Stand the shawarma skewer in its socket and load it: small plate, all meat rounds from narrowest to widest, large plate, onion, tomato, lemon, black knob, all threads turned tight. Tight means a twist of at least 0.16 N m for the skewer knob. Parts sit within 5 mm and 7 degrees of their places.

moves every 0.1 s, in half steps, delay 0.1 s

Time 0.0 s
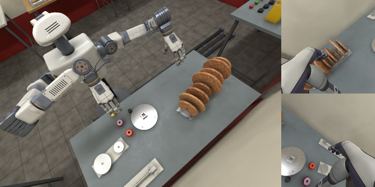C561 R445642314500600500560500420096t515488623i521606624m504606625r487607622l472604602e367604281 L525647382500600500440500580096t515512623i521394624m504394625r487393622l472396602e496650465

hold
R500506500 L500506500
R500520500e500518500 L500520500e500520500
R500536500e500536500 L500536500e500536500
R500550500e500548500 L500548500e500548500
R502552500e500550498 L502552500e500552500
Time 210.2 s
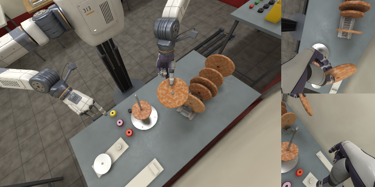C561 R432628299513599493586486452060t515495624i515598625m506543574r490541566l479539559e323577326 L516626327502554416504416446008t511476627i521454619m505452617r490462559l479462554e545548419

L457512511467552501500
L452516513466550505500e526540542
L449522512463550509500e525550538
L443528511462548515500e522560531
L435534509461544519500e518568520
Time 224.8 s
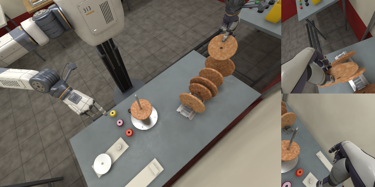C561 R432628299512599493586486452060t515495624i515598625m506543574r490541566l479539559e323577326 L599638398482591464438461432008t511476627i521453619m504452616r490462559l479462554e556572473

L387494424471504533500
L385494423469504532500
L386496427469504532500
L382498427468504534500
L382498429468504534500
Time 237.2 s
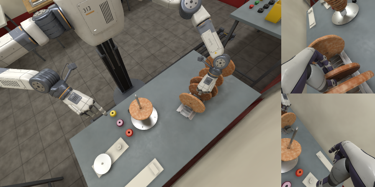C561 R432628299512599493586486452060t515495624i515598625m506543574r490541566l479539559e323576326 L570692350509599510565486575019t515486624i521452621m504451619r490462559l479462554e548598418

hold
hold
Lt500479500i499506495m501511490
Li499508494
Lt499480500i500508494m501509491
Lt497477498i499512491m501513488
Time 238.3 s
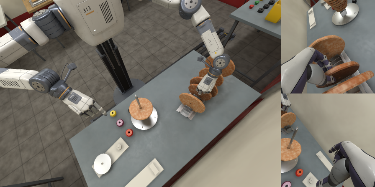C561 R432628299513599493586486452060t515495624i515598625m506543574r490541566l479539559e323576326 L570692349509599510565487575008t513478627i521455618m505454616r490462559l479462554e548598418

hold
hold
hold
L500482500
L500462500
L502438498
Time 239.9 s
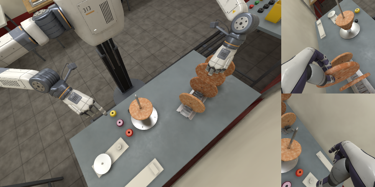C561 R432628299513599493586486452060t515495624i515598625m506543574r490541566l479539559e323576326 L570638350511599510569485570008t512476627i521454619m505453616r490462559l479462554e554564430

L484466489509558486500
L480468490508560483500
L477470491508560483500
L473474492506560483500
L473476492504558480500
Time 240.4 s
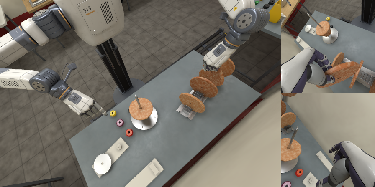C561 R432628299512599493586486452060t515495624i515598625m506543574r490541566l479539559e323576326 L567629347529596507592470525008t512476627i521454619m505453616r490462559l479462554e550560420

L471478492502558480500
L468482495500558480500
L466482497496558479500
L466484497494558480500
L464486499492556480500
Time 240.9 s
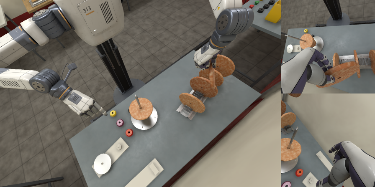C561 R432628299512599493586486452060t515495624i515598625m506543574r490541566l479539559e323576326 L560624345545589488585454476008t512476627i521454619m505453616r490462559l479462554e547553419

L462488498490556480500
L462490498488556481500
L460492498485556483500
L457494501481556484500
L454496503479556485500
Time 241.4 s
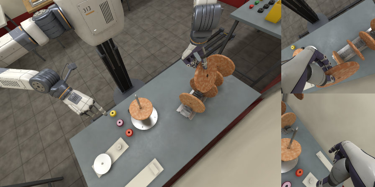C561 R432628299512599493586486452060t515495624i515598625m506543574r490541566l479539559e323576326 L550621343545578456555437445008t512476627i521454619m505453616r490462559l479462554e548547425

L453498502479556485500
L453500500476556487500e512500541
L449504500473556490500e513506546
L447508501471554494500e515516546
L442510502468554495500
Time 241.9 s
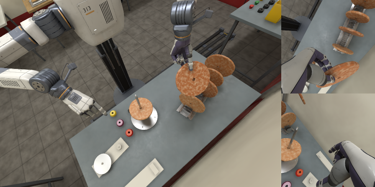C561 R432628299513599493586486452060t515495624i515598625m506543574r490541566l479539559e323576326 L537621342522561423517420442008t512476627i521454619m505453616r490462559l479462554e551547435

L440512502468554497500
L435518499467552501500
L431522496464552505500
L426526495463550509500e514546523
L422530492463548511500
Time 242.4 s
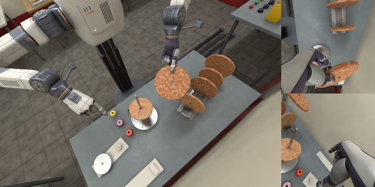C561 R432628299513599493586486452060t515495624i515598625m506543574r490541566l479539559e323577326 L519624341481535408493406465008t512476627i521454619m505453616r490462559l479462554e555557445

L413538486464548515500
L408546481463546519500
L414548472467540520500e502582460
L421548465474532519500e498610463
L434542464478524518500e492620472
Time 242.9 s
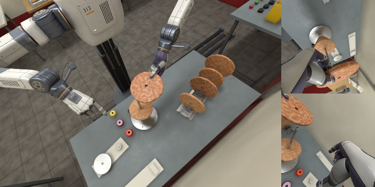C561 R432628299512599493586486452060t515495624i515598625m506543574r490541566l479539559e323577326 L495633337442502419499400498008t512476627i521454619m505453615r490462559l479462554e557572441

L448536467485516515500
L470522475490508508500
L484510487
hold
L498500500500500502500
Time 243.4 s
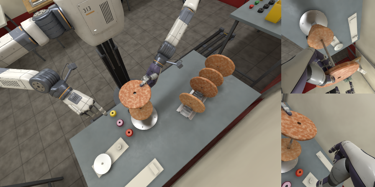C561 R432628299512599493586486452060t515495624i515598625m506543574r490541566l479539559e323577326 L484640330432487428509401510008t512476627i521454619m505453615r490462559l479462554e555593435

hold
hold
hold
L500498500500500498500
L502498500501500494500
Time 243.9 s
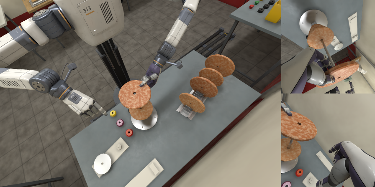C561 R432628299512599493586486452060t515495624i515598625m506543574r490541566l479539559e323577326 L483640330432487428509401510008t512476627i521454619m505453615r490462559l479462554e555593435

L502498502501500494500
L502502502503500495500
L500508502
L500508500
L500512500
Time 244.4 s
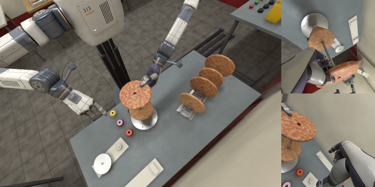C561 R432628299512599493586486452060t515495624i515598625m506543574r490541566l479539559e323577326 L484641331432492427504400508008t512476627i521454619m505453615r490462559l479462554e555588433

L500510500
L498512502
L498510500
L498512500
L500510500
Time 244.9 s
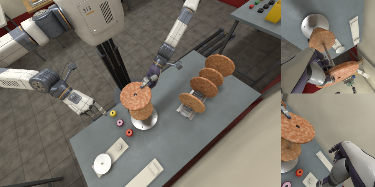C561 R432628299512599493586486452060t515495624i515598625m506543574r490541566l479539559e323577326 L484644331432492427504400507008t512476627i521454619m505453615r490462559l479462554e555590433

L500510502
L500506502
hold
L498500500
hold
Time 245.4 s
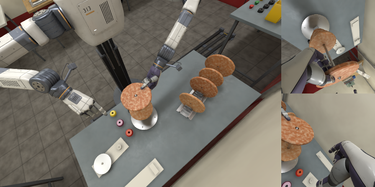C561 R432628299512599493586486452060t515495624i515598625m506543574r490541566l479539559e323577326 L484646331432492427504400508008t512476627i521454619m505453615r490462559l479462554e554592433

hold
L500520500
L500544502
L500572502
L500586500
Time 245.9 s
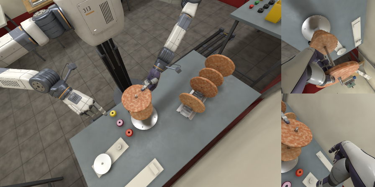C561 R432628299512599493586486452060t515495624i515598625m506543574r490541566l479539559e323577326 L484652331432492428504400508008t512476627i521454619m505453615r490462559l479462554e553596433

L500590500
L500578502
L500560502
L500542502
L500518500
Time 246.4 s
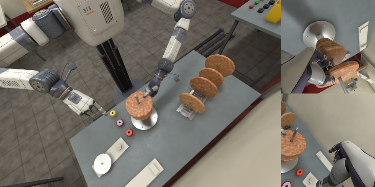C561 R432628299512599493586486452060t515495624i515598625m506543574r490541566l479539559e323577326 L484672331432492428504400508008t512476627i521454619m505453615r490462559l479462554e547615436

L500506500
hold
hold
hold
Lt501517498i498503501m500497504
Lt505522497i498506499m500495505
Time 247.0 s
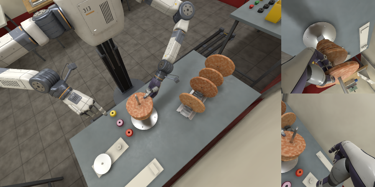C561 R432628299512599493586486452060t515495624i515598625m506543574r490541566l479539559e323577326 L484674331432492427504400507008t512476627i521454619m505453615r490462559l479462554e546618436

Lt509523497i499508498m499493506
Lt508513498i500505500m500496503
Lt499505499i500500502m500502499
L500502500t494502499i500494503m500504497
Lt493501500i500490503
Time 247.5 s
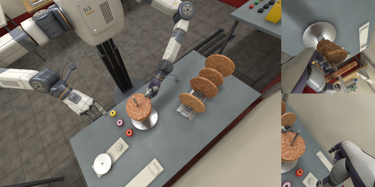C561 R432628299512599493586486452060t515495624i515598625m506543574r490541566l479539559e323577326 L484674331432491427505400508031t518499624i520457621m505449620r490462559l479462554e546618437

Li501492501
Li502492501
Li503495500m501501499
Li500503499m501501498
Li499507498
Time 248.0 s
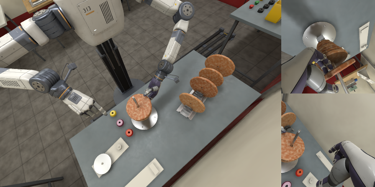C561 R432628299512599493586486452060t515495624i515598625m506543574r490541566l479539559e323577326 L484674331432491427505400508037t513500624i522445623m505451618r490462559l479462554e546618437

Lm500502498
Li499504499
L507506507i499506498m499502499
L513514515i499508497m499502500
L518520520i499509496m499500501
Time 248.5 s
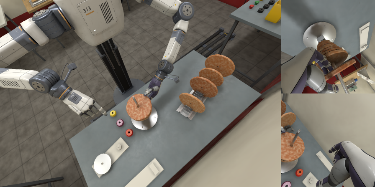C561 R432628299513599493586486452060t515495624i515598625m506543574r490541566l479539559e323577326 L485675331432491427505400508032t513500624i520453621m505453616r490462559l479462554e546619437

L520518522
L525512526i500501499m500499501
L530506533500500498500i502494502m501499501
L549496549508500491500t501494500m501499501
L571484564518500483500t502490500i501495502m500500502
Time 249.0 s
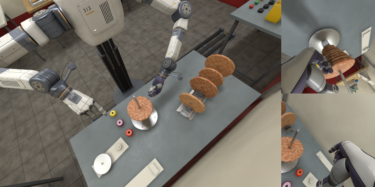C561 R432628299513599493586486452060t515495624i515598625m506543574r490541566l479539559e323577326 L491678338432492427503400507031t513500624i521455620m505452618r490462559l479462554e545622445

L594482570528500473500t502489501
L610488572536500467500t501492500e543390529
L621492566540500463500t500495500e530406525
L624494560540500463500t500497500e519424524
L627494557540498463500e513440517
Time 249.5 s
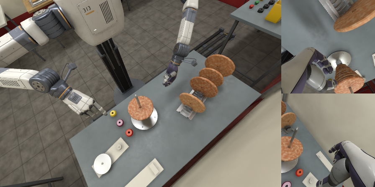C561 R432628299512599493586486452060t515495624i515598625m506543574r490541566l479539559e323576326 L518676356435530430477405480020t515487624i521452621m504452619r490462559l479462554e555599454

L628494553540498463500e509452506
L631490548540498463500e507458497
L630490545540498463500e505466485
L630488541540498463500e504466478
L631486539540496465500
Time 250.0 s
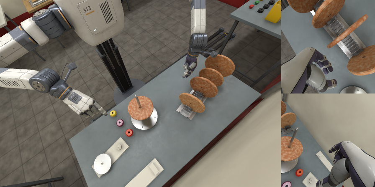C561 R432628299512599493586486452060t515495624i515598625m506543574r490541566l479539559e323576326 L552676370453570447451429450019t515486625i521452621m504452619r490462559l479462554e558586456

L630484535540496465500
L632484535542496466500
L630488533542496466500
L625494530542496466500
L602508521535496470500m500500501
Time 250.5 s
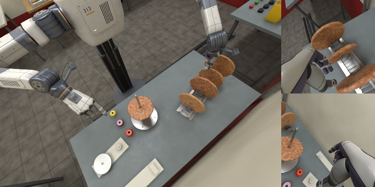C561 R432628299512599493586486452060t515495624i515598625m506543574r490541566l479539559e323577326 L586673380479594475437467430019t515486625i521452621m504452619r490462559l479462554e558582446

L569522512524498481500
L535524507515498489500
hold
hold
hold
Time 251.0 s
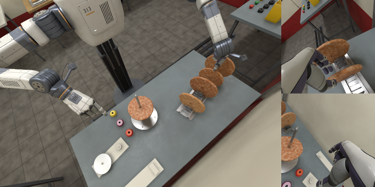C561 R432628299512599493586486452060t515495624i515598625m506543574r490541566l479539559e323577326 L599677383491599490436486425019t515486625i521452621m504452620r490462559l479462554e556585435

L500500498
hold
hold
hold
L498516500
